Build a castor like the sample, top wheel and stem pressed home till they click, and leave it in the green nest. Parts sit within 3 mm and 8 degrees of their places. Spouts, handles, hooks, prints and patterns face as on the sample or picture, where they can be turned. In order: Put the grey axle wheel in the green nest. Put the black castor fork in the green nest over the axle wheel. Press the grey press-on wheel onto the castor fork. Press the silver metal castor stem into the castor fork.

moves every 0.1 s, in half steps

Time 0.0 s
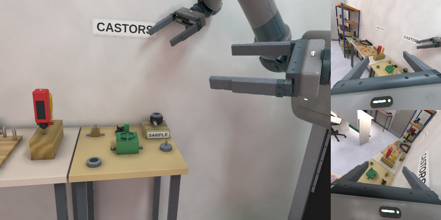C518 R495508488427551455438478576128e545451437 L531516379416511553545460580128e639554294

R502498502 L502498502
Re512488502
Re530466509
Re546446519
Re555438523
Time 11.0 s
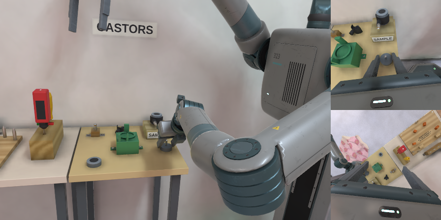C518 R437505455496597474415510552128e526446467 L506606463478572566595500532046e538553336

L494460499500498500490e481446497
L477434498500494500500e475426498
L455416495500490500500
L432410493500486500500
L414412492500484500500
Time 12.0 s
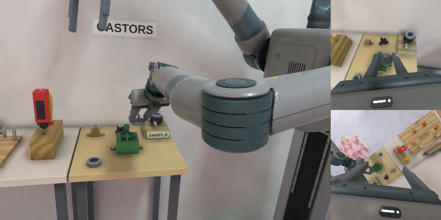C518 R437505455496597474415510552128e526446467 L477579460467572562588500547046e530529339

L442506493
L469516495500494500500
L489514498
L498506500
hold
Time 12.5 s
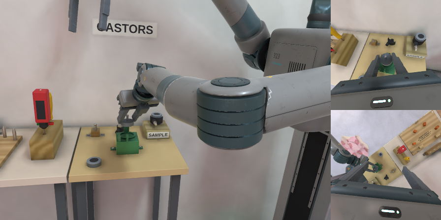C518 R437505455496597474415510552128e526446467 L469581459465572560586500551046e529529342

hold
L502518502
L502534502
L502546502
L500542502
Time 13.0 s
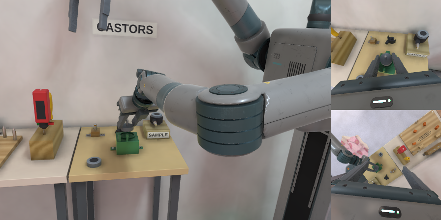C518 R437505455496597474415510552128e526446467 L469587460465572560586500551046e529532342

L500534502
L502528502
L502522502
L502518502
L502512502
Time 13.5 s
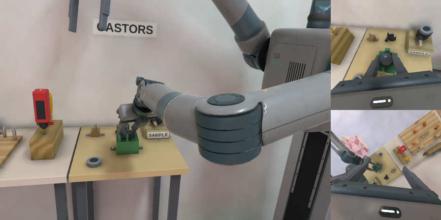C518 R437505455496597474415510552128e526446467 L469593460465572560586500551045e529537343

hold
hold
L502500500500502500500
hold
L502500500
hold
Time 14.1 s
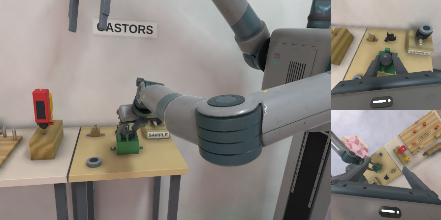C518 R437505455496597474415510552128e526446467 L469593460465571561587500550046e529537343

L502500500500500500528
hold
hold
hold
L500486502500496500500
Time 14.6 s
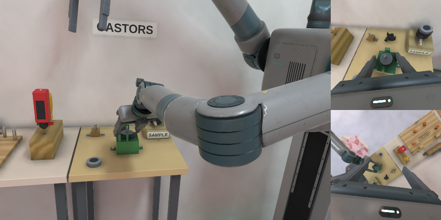C518 R437505455496597474415510552128e526446467 L469593460465571561587500550074e529537343

L499462506500492498500
L494448523497480496500
L485448547495462495500
L476462573495444493500
L468478590492432491500
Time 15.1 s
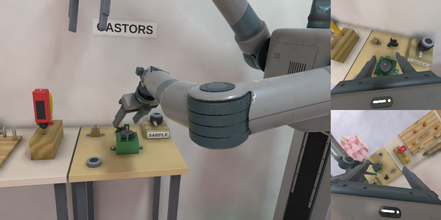C518 R437505455496597474415510552128e526446467 L466585466457574552576498565074e525533352

L466496599492426489500
L466510599492424489500
L467526597492424491500
L472540590492424491500
L480548572493434493500
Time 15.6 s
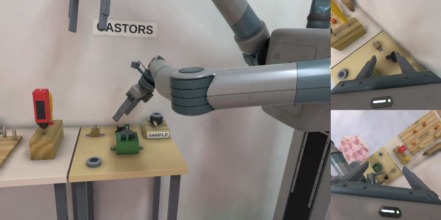C518 R437505456496597474415510552128e526446467 L459589487444580520531498595074e519533392

L490548548495452495500
L496538525498472498500
L499524508498486500500
hold
hold
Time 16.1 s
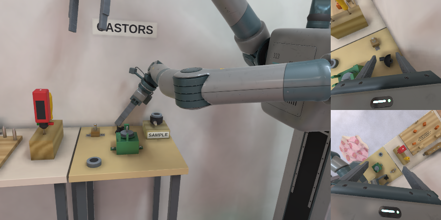C518 R437505455496597474415510552128e526446466 L457596493443582505508500600074e522536410

hold
hold
hold
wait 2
L501496496
hold
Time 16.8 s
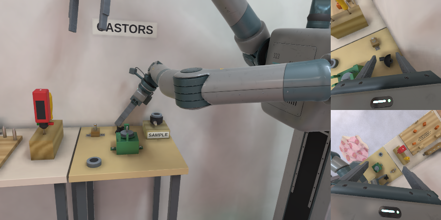C518 R437505456496596474415510552128e526446467 L457596493443582504508500600074e522536410

hold
hold
L506514497502498500500
L505530495502496500500
L505540495
L503538495
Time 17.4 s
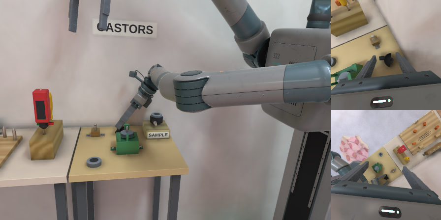C518 R437505456496597474415510552128e526446467 L457600493443582504507500600074e523539410

L504532497
L504524497
L504516499
hold
L502500500
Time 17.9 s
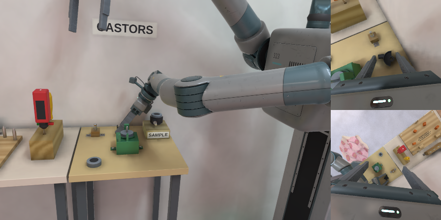C518 R437505456496597474415510552128e526446467 L457606493443582504507500600074e523542410

hold
hold
L502496498500500500460
L502496498500500500460
L502496498500500500460
L502498498500500500490
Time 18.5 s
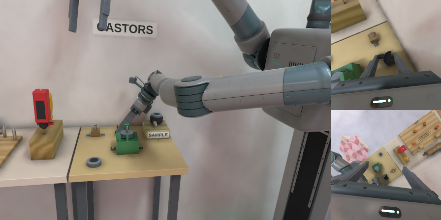C518 R437505456496597474415510552128e526446467 L457605493443582504507500600057e523542410

L504482497500498500490
L505456493500496500490
L509424478500492500500
L515402455500486500500
L521396430500482500500
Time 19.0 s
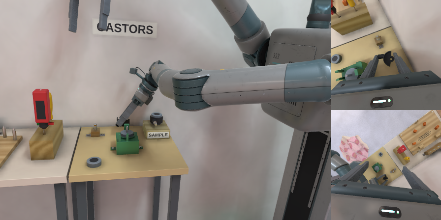C518 R437505456496596474415510552128e526446467 L459593488443582501501500600057e522537407

L528402410500478500500
L531416393500478500500
L535430383498478500500
L536448376498478500500
L538468376498478498500
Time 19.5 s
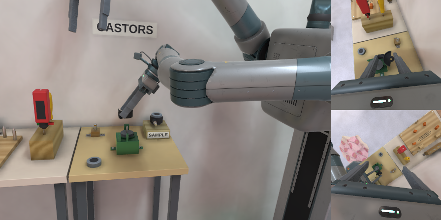C518 R437505456496596474415510552128e526446467 L465578466443582492486499599057e519529389

L533492393500482498500
L524516423500486498500
L515526457
hold
L505508493
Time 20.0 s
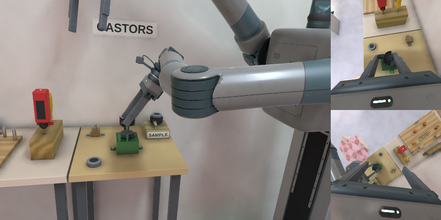C518 R437505455496597474415510552128e526446467 L468580453444582488479500598057e519531378

hold
hold
hold
L502508500
L502520500500502500500
L502526500
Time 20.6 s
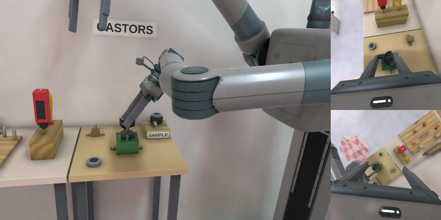C518 R437505455496597474415510552128e526446467 L469582453444582488479500598057e519532378

L502526500
L502528500
L502532500
L502532498
L502526498
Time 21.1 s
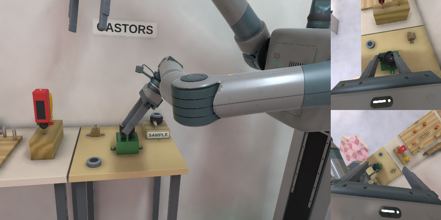C518 R437505456496597474415510552128e526446467 L468589453444582488479500598057e520535377

L502516500
hold
hold
L502502500500500500510
L502502500500500500505
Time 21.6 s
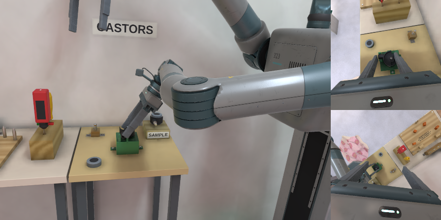C518 R437505455496597474415510552128e526446467 L469591453444582488479500598067e520537377

L500498502
L500478498500502500500
L495458493500504502500
L482450477499512506500
L467458457500518512500
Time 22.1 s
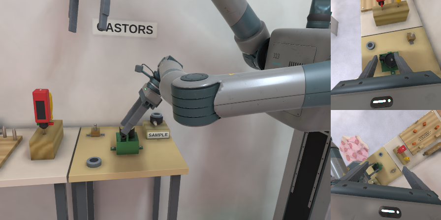C518 R437505456496596474415510552128e526446467 L467586452443581490482499598062e520534375

L449480436499526516500
L437500423499530520500
L432520418500534522500
L432532420500534522500
L441546427500534522500
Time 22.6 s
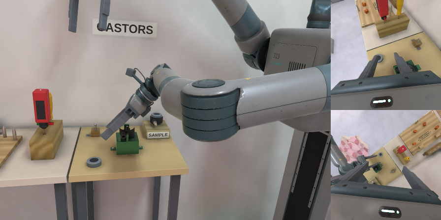C518 R437505455496597474415510552128e526446467 L454587437431573503503499600062e524534354

L449554437501532520500
L464554455501524516500
L477546473500516510500
L490528487
hold
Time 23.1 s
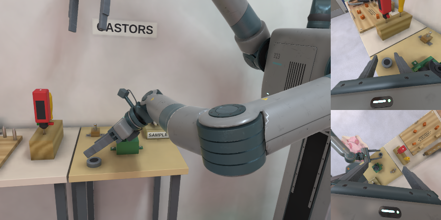C518 R437505455496597474415510552128e526446467 L446597428426565515520500598062e531541341

hold
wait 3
L502498502
L503498504
hold
hold
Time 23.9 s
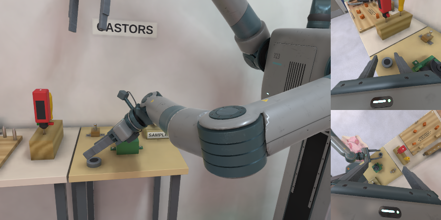C518 R437505455496597474415510552128e526446467 L446598428426565515520500598062e531541341

hold
L502516502500500502503
L502534502
L504542501
L504536499
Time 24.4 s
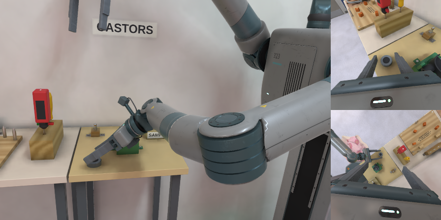C518 R437505455496597474415510552128e526446467 L446603428425565515520500598065e532545342

L502522500
hold
hold
hold
hold
L502498500500500500460
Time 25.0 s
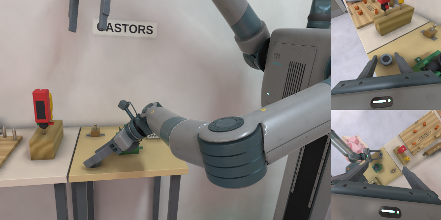C518 R437505455496597474415510552128e526446467 L446605428425565515520500598065e532547342

L502498500500500500460
L502498500500500500460
L502498500500500500490
L505482503500504500490
L508454509500510500490
L516428524500520500500
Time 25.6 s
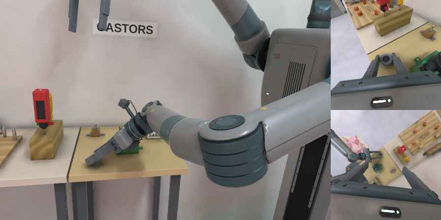C518 R437505455496597474415510552128e526446467 L446603428426565517522500598046e532545341

L530412544500532500500e496440476
L545410562500542500500e496436478
L555414576502546500500
L560420583500548500500
L565430589500548500500
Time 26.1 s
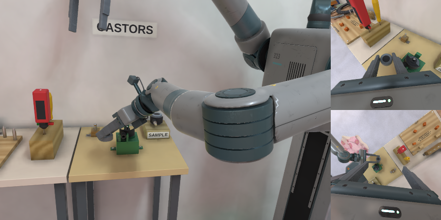C518 R437505455496597474415510552128e526446467 L455585441433565537548500588046e531531338

L568442590500548500500
L570456590502546500500
L559478577502538500500
L544504556500526500500
L528518532500516500500
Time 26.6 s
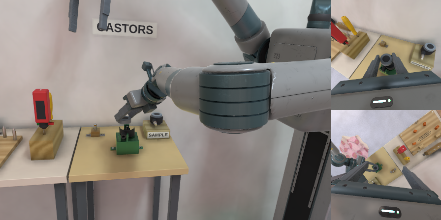C518 R437505455496597474415510552128e526446467 L467578458447564555572500570046e528522341

hold
hold
hold
hold
L502508502
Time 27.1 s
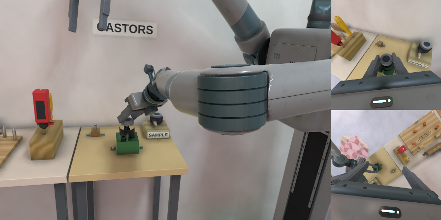C518 R437505455496597474415510552128e526446467 L469580459449564557574500567046e528523341

L502516502
L502522502
L502522500
L502520500
L502518500
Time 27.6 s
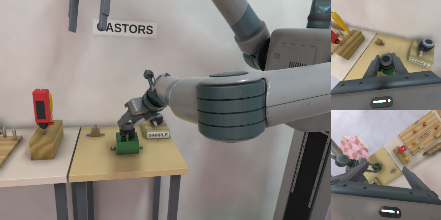C518 R437505455496597474415510552128e526446467 L469584460449564557574500567046e528527341

L502512500
hold
L502504500
L502504500498498498500
hold
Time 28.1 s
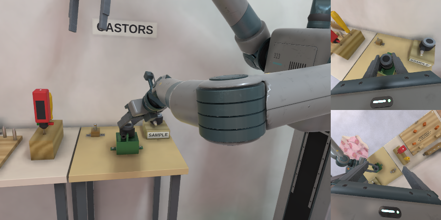C518 R437505455495597474415510552128e526446467 L469585460448564557574500567046e528528341

hold
hold
L502516500
L502528500
L502536500
L502544500
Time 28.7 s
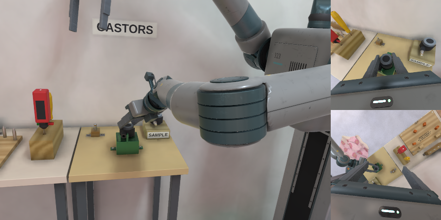C518 R438505455495597474415510552128e526446467 L469585460447563557574501567046e529529341

L502550500
L502554500
L502556500495500493500
hold
hold
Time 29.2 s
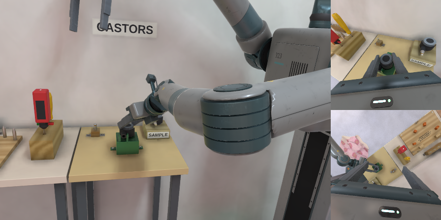C518 R438505455495597474415510552128e525447467 L469586460446560558574502567047e530532341

hold
L502538500e494502513
L502522500
L502504500
L502490500
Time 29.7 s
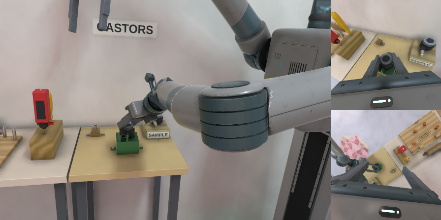C518 R437506455496597474415510552128e525447467 L469586460448563557574501567047e529531341

L502486502
L502486502
L504490501
L504498499
L502506500
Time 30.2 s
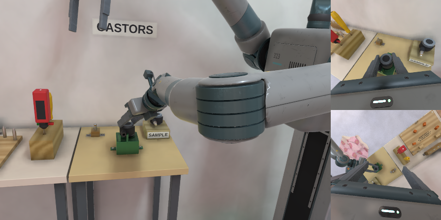C518 R437505455495597474415510552128e526446467 L469584460449565556574500567047e528527342

L502510500
hold
hold
hold
hold
L502496500
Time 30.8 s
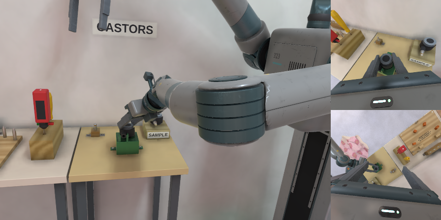C518 R437505455496597474415510552128e526446467 L469586460448564556574500567047e528528342

L502490500
hold
hold
hold
hold
L502504502
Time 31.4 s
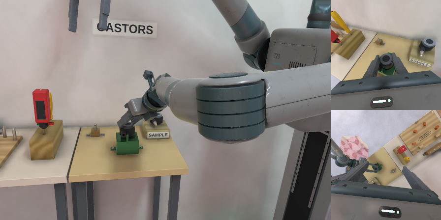C518 R437505455496597474415510552128e526446467 L469585459449565556574500567047e528527342

L502510502
hold
hold
hold
L502502500500500500512
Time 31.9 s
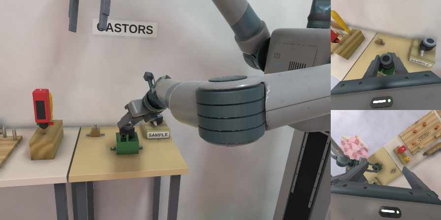C518 R437505455496597474415510552128e526446467 L469586460448564556574500567047e528528342

hold
hold
L502502500
L500490502
L497468505500498498500
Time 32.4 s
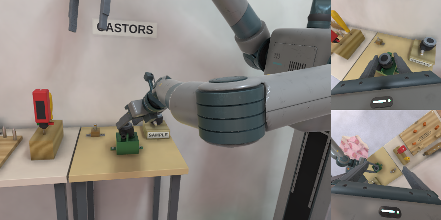C518 R437505455496597474415510552128e526446467 L469586460448564556574501567058e529529342

L476452516500492498500
L451450534497482496500
L426466553497474496500
L406486566497470496500
L396508572497468496500
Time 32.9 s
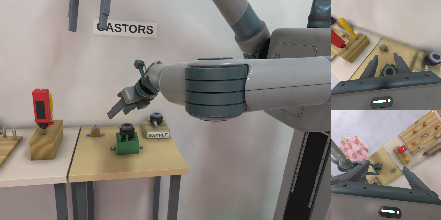C518 R437505455495597474415510552128e526446467 L457578467443566549565500576059e523522355

L394522572497466496500
L400536569497466496500
L405550564498466498500
L424556553498470498500
L447554535498478500500
